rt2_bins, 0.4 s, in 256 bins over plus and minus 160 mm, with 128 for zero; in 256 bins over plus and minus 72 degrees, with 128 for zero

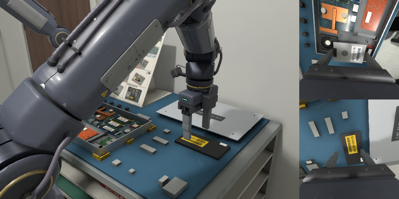R 548 -192 63, 0 0 -100, 99 -10 0, 72. L 428 237 66, 1 0 -100, -99 -11 -1, 99. Base. Camera -31 -531 431, 69 61 -39, 66 -75 -2

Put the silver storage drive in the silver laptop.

0 135 120 126 128 128 135 56 121 121 125 129 128 119 36 128 128 128
